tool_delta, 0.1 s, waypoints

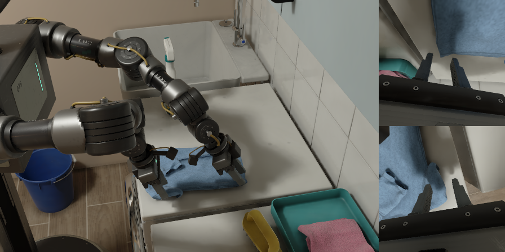R -100 943 950, 33 94 7, 7 5 -100, 41. L 126 955 1007, 53 85 -3, 12 -4 99, 36. Base. Camera 995, -2 61 80, 100 3 0

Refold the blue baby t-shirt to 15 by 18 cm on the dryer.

R495498520500500500496 L506500512500500500500 B500500500
